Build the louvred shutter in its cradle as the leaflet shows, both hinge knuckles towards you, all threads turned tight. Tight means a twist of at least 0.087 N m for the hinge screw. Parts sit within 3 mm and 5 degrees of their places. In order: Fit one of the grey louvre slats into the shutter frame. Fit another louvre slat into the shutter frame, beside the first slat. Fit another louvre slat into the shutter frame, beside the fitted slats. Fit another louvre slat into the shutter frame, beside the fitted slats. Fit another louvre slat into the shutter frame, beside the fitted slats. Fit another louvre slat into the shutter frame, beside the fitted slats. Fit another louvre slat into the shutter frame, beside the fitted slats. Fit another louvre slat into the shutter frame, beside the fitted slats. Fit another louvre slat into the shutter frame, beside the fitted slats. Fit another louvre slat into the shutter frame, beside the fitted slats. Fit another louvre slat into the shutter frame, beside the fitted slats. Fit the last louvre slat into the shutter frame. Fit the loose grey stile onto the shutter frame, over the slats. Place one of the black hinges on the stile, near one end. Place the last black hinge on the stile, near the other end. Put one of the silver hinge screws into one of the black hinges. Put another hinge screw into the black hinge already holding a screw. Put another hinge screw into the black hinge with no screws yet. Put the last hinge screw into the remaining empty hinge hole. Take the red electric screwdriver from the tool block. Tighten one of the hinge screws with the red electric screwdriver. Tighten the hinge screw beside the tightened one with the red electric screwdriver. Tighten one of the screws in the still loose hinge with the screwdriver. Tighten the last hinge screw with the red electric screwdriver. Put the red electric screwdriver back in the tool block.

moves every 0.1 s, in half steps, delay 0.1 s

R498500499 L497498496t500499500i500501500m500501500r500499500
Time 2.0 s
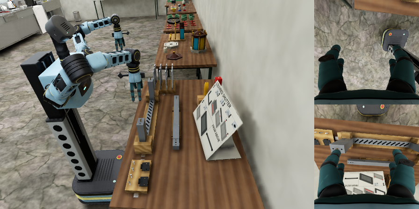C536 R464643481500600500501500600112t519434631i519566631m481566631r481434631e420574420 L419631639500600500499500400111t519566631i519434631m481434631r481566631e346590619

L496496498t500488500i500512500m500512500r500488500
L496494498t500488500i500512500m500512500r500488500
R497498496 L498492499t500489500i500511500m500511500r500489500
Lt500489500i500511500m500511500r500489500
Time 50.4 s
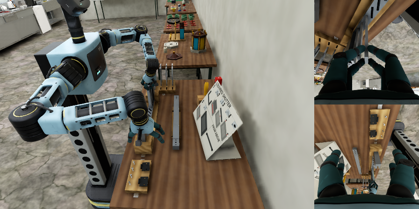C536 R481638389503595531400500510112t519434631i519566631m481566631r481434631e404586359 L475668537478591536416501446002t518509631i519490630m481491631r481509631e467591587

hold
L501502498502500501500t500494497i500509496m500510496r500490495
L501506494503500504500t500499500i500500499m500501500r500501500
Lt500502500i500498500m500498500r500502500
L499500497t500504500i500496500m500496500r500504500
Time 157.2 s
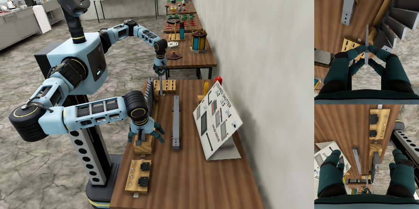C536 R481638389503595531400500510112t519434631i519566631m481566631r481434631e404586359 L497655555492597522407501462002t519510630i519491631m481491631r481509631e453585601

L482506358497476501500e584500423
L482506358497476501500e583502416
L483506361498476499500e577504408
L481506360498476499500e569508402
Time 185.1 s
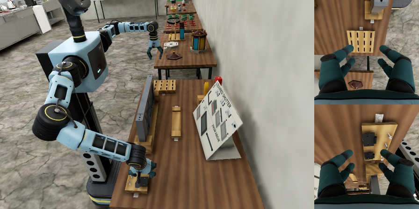C536 R472691388500594535401496510060t519462631i519538631m481538631r481462631e412592368 L490641604501600501400501508056t518536631i519463631m481464631r481536631e415588622

B489553499
B490546499
B493534499
B496518499
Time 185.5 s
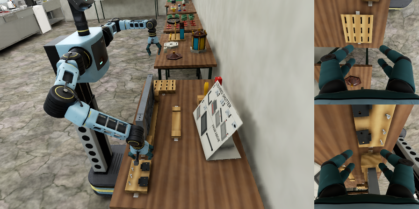C536 R470690411500594534401496510060t519462631i519538631m481538631r481462631e410592389 L487642627501600500400501508056t518536631i519463631m481464631r481536631e413588643

hold
hold
hold
hold
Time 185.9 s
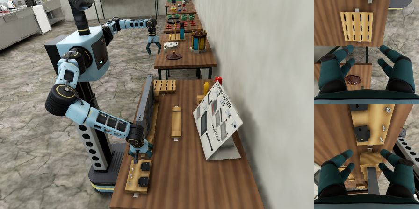C536 R469691412500594535401496510060t519462631i519538631m481538631r481462631e409592394 L487641627501600501400501509056t518536631i519463631m481464631r481536631e413588648

hold
hold
hold
hold
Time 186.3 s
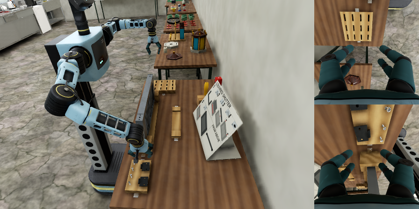C536 R469690413500594534401496510060t519462631i519538631m481538631r481462631e409592394 L487641628501600500400501508056t518536631i519463631m481464631r481536631e412588648

R499504497t500501500i500499500m500499500r500501500
R500524500500494500500t500503500i500496500m500496500r500504500
R502550501500488500500t500507500i500490499m500490499r500510499
R504580500500482500500t500502500i500497500m500497500r500503500
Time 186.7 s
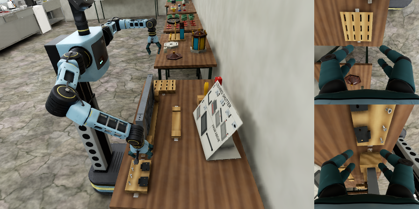C536 R469693413499594535400496508057t519464631i519537631m481536631r481464631e410592394 L487641628501600501400501509056t518536631i519463631m481464631r481536631e412588648

R507598499500482500500t500499500i500501500m500502500r500498500
R505592498498486499500r500496500
R503574499i500503500m500503500
R498542499499498497500
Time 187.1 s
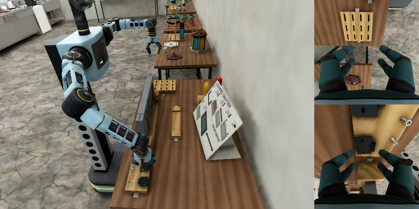C536 R471710412495594535400495498055t519464631i519535631m481536631r481464631e422601399 L487641628501600501400501509056t518536631i519463631m481464631r481536631e412588648

hold
hold
hold
hold
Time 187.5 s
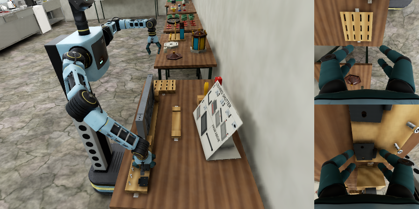C536 R470712412496594535400496498056t519464631i519536631m481536631r481464631e423602400 L487641628501600501400501509056t518536631i519463631m481464631r481536631e412588648

hold
hold
R500500500
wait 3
Rt500505500i500495500m500495500r500505500
R499498502
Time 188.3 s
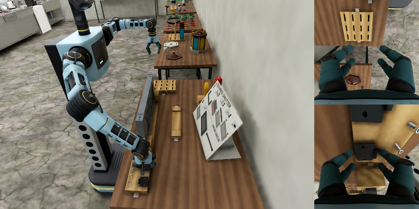C536 R471712412496594534400496498056t519464631i519536631m481536631r481464631e423602400 L487641628501600501400501509056t518536631i519463631m481464631r481536631e412588648

Rt500505500i500495500m500495500r500505500
Rt500505500i500495500m500495500r500505500
Rt500502500i500497500m500497500r500503500
R498498499t500505499i500492499m500493499r500507499
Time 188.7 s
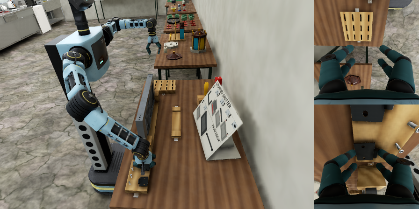C536 R471712413496594534400496498046t519469631i519532631m481531631r481469631e423602400 L487641628501600501400501509056t518536631i519463631m481464631r481536631e412588648

R498496499t500508498i500487497m500489497r500511497
R498492499i500486497m500489497r500511497
R497488501t500510499i500484497m500490498r500510498
R497488501t500509499i500486498m500496500r500504500
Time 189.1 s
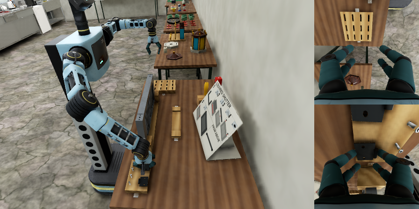C536 R471712412496594534400496498043t519471630i519530631m481521629r481479629e423602400 L487641628501600501400501509056t518536631i519463631m481464631r481536631e412588648

R498490499t500507499i500489498m500501501r500499501
Rt500505499i500491498m500505501r500495501
Rt500504500i500493499m500506502r500494502
Rt500503499i500494499m500506501r500494501
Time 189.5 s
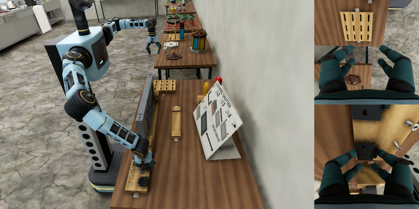C536 R471710412496594534400496499043t519471631i519530631m481519629r481481629e422601399 L487641628501600501400501509056t518536631i519463631m481464631r481536631e412588648

Ri500495499m500505501r500495501
R499494502t500503500i500497500m500504501r500496501
R499468502i500495499m500501500r500499500
R499434502t500506499i500491498m500497499r500503499
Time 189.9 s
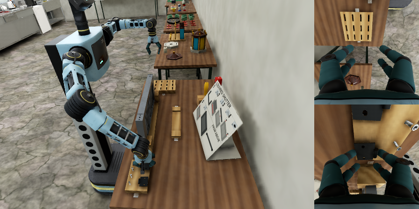C536 R471710412496594534400496499045t519470631i519531631m481525631r481475631e422600399 L487641628501600501400501509056t518536631i519463631m481464631r481536631e412588648

R498400504500502500500
R498378508500506500500i500492499m500498500r500502500
R498366513500508500500t500504499i500493499
R500362513500508500500m500501500r500499500
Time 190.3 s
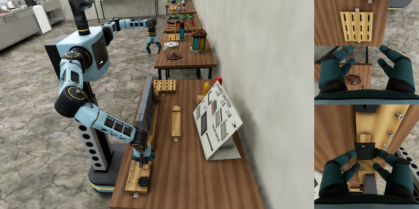C536 R471696413497594534400497500044t519471631i519531631m481523630r481477630e415594395 L487641628501600501400501509056t518536631i519463631m481464631r481536631e412588648

R500360513502508501500i500494499m500502500r500498500
R502362514501508503500
R501364525501508503500
R501370538502508501500i500492499m500499500r500501500
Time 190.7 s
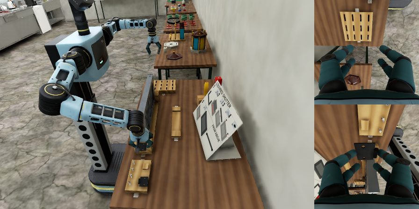C536 R471672415499594534400497505044t519471631i519531631m481524630r481476630e402589393 L487641628501600501400501509056t518536631i519463631m481464631r481536631e412588648

R500384564502506501500t500505500i500491499m500498500r500502500
R502402588502504501500m500497500r500503500
R502432612t500506499m500498500r500502500
R504458626t500505499i500493499m500501500r500499500
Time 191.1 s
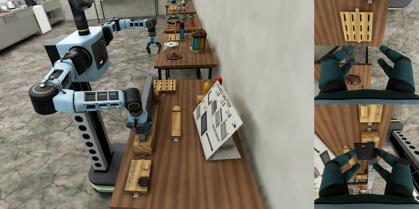C536 R472652424500594534400497509044t519470631i519530631m481523630r481477630e397588393 L487641628501600501400501509056t518536631i519463631m481464631r481536631e412588648

R504480635t500504499i500494499m500502500r500497500
R504490639t500503499i500495499m500504500e568482506 Le499500502
R501498640t500502500m500503501r500497501e580478514
R501498640t500503499
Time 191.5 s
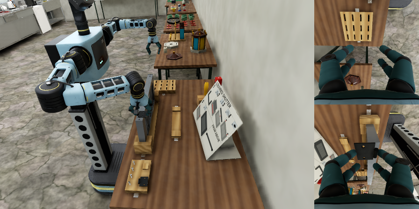C536 R473647446500594534401496509044t519471631i519531631m481524630r481476630e405586393 L487641628501600501400501509056t518536631i519463631m481464631r481536631e413588648

R500500638t500505499i500492499m500498500r500502500
R501500640t500506499i500491498m500496499r500504499
R501500640
R501500640e614480559
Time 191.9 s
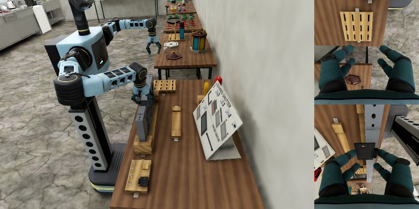C536 R474647470500594533401496509044t519471631i519531631m481524630r481476630e421582397 L487641628501600501400501509056t518536631i519463631m481464631r481536631e412589648

R501500640t500505499i500493499m500501500r500499500e614478573
R501500640
R501500640t500504499i500494499
R501500640m500502500r500498500
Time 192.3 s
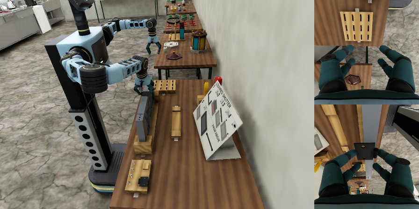C536 R474647494499594533400496509044t519471631i519530631m481523630r481477630e441579409 L487641628501600501400501509056t518536631i519463631m481464631r481536631e412589648

R502500639m500501501
R501500640t500505500i500492499m500499500r500501500e576496614
R502498639i500491499m500498500r500502500e565496622
R501498640t500506499i500490498m500497499r500503499e555500626
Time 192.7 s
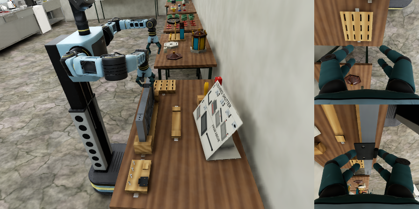C536 R475647517499594533401496509044t519470631i519531631m481524630r481476630e457578427 L487641628501600501400501509056t518536631i519463631m481464631r481536631e412589648

R501498640i500491499m500499500r500501500e543506627
R501500640t500505499i500493499m500501500r500499500e532512631
R500500638t500504500i500494499m500503501r500497501e521512632
R500500638t500503500i500495499
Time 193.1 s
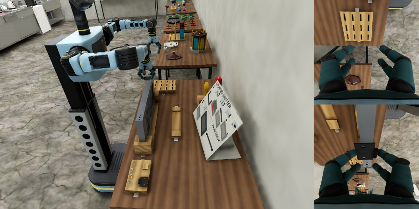C536 R476647544499594533401496509044t519471631i519531631m481523630r481477630e466578455 L487641628501600501400501509056t518536631i519463631m481464631r481536631e412589648

R500502633m500503501r500497501
R501510623t500503499m500502500
R499526590
R498540555
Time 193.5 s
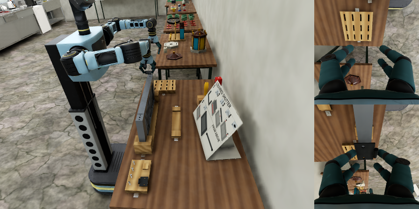C536 R477648564499594533401496509044t519470631i519531631m481525631r481474631e466581471 L487641628501600501400501509056t518536631i519463631m481464631r481536631e412589648

R497536521t500504500i500493499m500498500r500502500
R497520505t500506499i500491498m500496499r500504499
Ri500490498
Ri500491498
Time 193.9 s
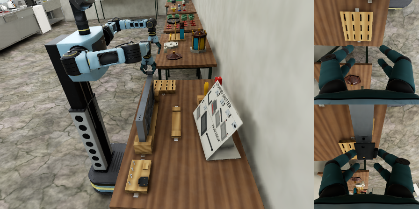C536 R477654571499594534400496509044t519470631i519531631m481525630r481475631e465585478 L487641628501600500400501509056t518536631i519463631m481464631r481536631e412589648

Rt500504499i500493499m500501500r500499500
R498500499501500498500i500495499m500503500r500497500
R495508497496500489500t500503500m500503501r500497501
R492518494494500480500
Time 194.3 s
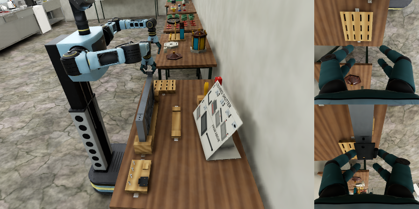C536 R477654571500594534400497509044t519470631i519531631m481524630r481476630e464585478 L487641628501600500400501509056t518536631i519463631m481464631r481536631e412589648

R491522496493498481500t500505499i500492499m500499500r500501500
R493522497m500497500r500503500
R496518498497500496500
R499512497i500493499m500499500r500501500
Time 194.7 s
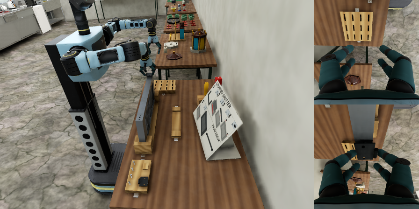C536 R476658571508595531401506509044t519471631i519531631m481524630r481476630e464583480 L487641628501600500400501509056t518536631i519463631m481464631r481536631e412589648

R498506499t500503500m500501500r500499500
R497502501i500495499m500503500r500497500
R496500503505500498500t500502500r500497500
R497500501512500499500i500496499m500503500r500497500
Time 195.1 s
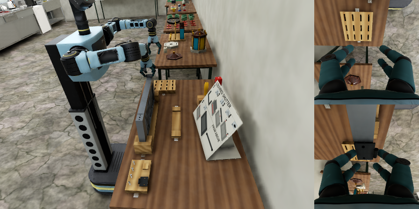C536 R476659571509595531401506509044t519470631i519531631m481524630r481476631e464584481 L487641628501600500400501509056t518536631i519463631m481464631r481536631e412589648

Rt500503499i500495499m500501500r500499500
Rt500505499i500493499m500498500r500502500
Rt500506499i500491499m500495499r500505499
Rt500507499i500489498m500494499r500506499
